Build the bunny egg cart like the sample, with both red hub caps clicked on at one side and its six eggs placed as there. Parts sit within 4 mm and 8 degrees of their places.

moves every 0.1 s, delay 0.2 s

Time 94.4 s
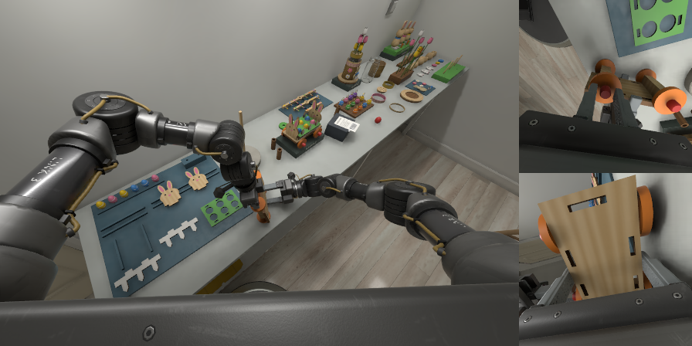C554 R500672344402518489518598503100e594613307 L497654329521598503488499599027e425565328

hold
hold
L500500499500500500473
L500500499
hold
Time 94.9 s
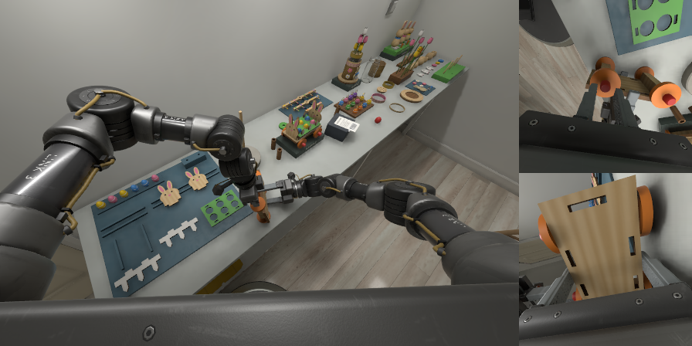C554 R500672344402518489518598503100e594613307 L497652329521598503488499599027e425564328

hold
hold
hold
hold
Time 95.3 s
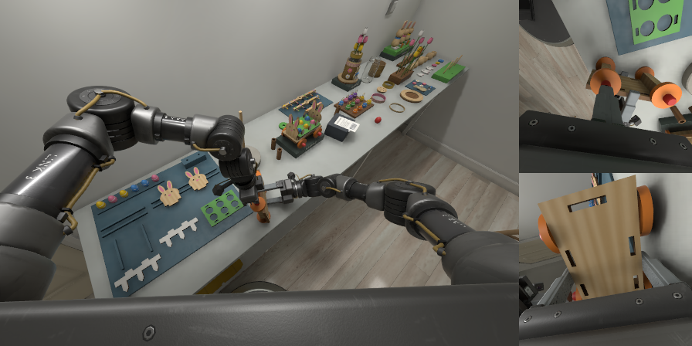C554 R500672344402518489518598503100e594613307 L497652329521598503488499599000e425564328

hold
L500501500
L500503500
L501505500
L501506500
L502506500
L501506500
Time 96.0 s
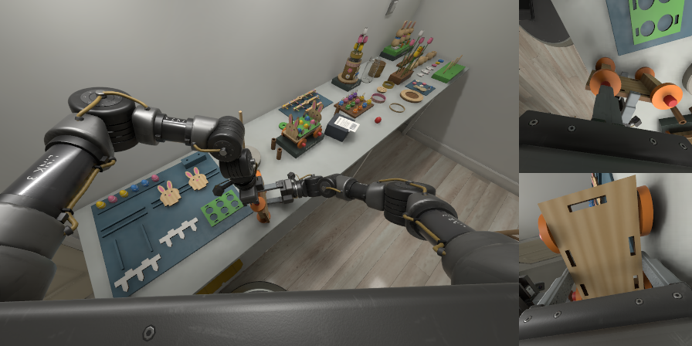C554 R500672344402518489518598503100e594613307 L498653329521598503488499599000e426566328

L501508499
L501511500
L502513500
L500501501500500500500
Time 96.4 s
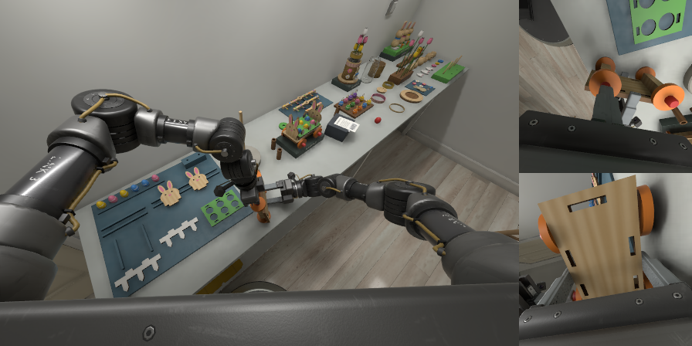C554 R501672345402518489518598503100e594613307 L498654330521598503488499599000e426566329

R500501501
L500501501
hold
hold
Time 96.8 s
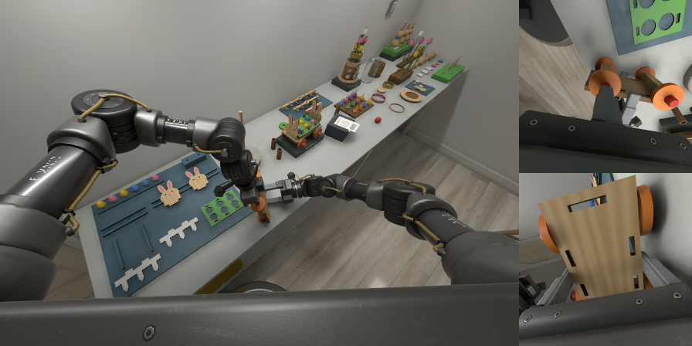C554 R501673345402518489518598503100e594613307 L498654330521598503488499599000e426566328

hold
hold
L499500500499500501500
L497492504
